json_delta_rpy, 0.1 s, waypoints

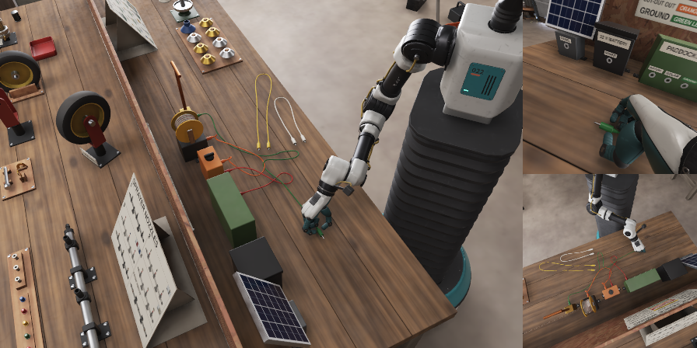R 400 -322 3, 26 31 -91, 77 -64 0, 10, tips 17 29 106, 18 65 107, 7 44 74, -10 40 66, -21 39 59. Base. Camera 1186 -94 1313, -55 -30 -78, -42 91 -5

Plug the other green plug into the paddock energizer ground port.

{"arm": {"position": {"x": 2.3, "y": 1.9, "z": -7.2}, "rotation": {"roll": -0.1, "pitch": 0.1, "yaw": 0.0}, "grip": 0.12, "thumb": {"thumb_x": 0.0, "thumb_y": -0.1, "thumb_z": 0.0}, "index": {"index_x": -0.2, "index_y": -0.3, "index_z": -0.1}, "middle": {"middle_x": 0.0, "middle_y": 0.1, "middle_z": 0.2}, "ring": {"ring_x": -0.1, "ring_y": -0.1, "ring_z": -0.4}, "little": {"little_x": -0.6, "little_y": 0.1, "little_z": -0.6}}, "base": {"forward": -0.1, "left": -0.2, "turn_left": 0.0}}
